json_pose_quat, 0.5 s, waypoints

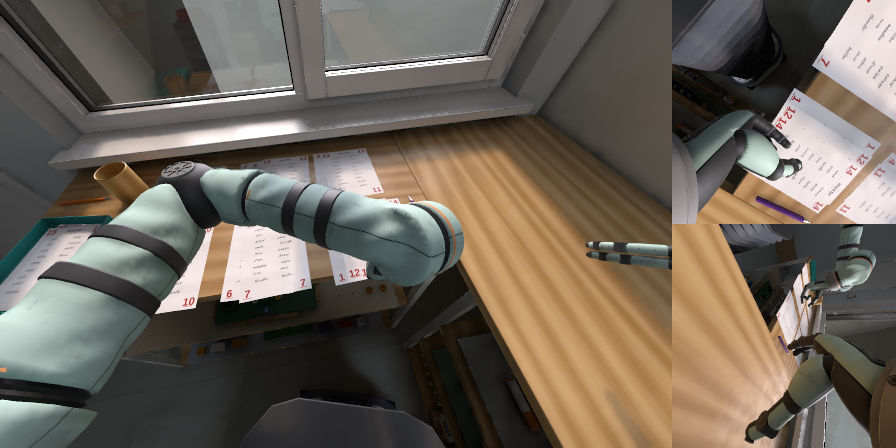R 449 -424 129, 57 0 -82, 0 100 0, 81, tips 13 -20 99, 18 98 100, 3 99 100. L 462 -23 84, 85 12 -51, 50 5 86, 10, tips 13 -23 105, 13 -56 105, 6 -37 62. Base. Head 6 36. Camera 235 7 451, 59 9 -80, 10 -99 -3
{"right": {"position": [0.449, -0.424, 0.129], "rotation": [0.301, 0.001, 0.954, -0.002], "gripper": 0.081, "thumb": [0.013, -0.020, 0.099], "index": [0.018, 0.098, 0.100], "middle": [0.003, 0.099, 0.100]}, "left": {"position": [0.462, -0.023, 0.084], "rotation": [0.324, 0.576, 0.649, 0.377], "gripper": 0.010, "thumb": [0.013, -0.023, 0.105], "index": [0.013, -0.056, 0.105], "middle": [0.006, -0.037, 0.062]}, "base": [0.000, 0.000, 0.000], "head": [0.107, 0.628]}

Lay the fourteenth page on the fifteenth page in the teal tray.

{"right": {"thumb": [0.013, -0.019, 0.099], "index": [0.018, 0.098, 0.099]}, "left": {"position": [0.443, -0.138, 0.040], "rotation": [0.306, 0.531, 0.684, 0.395], "gripper": 0.011}}
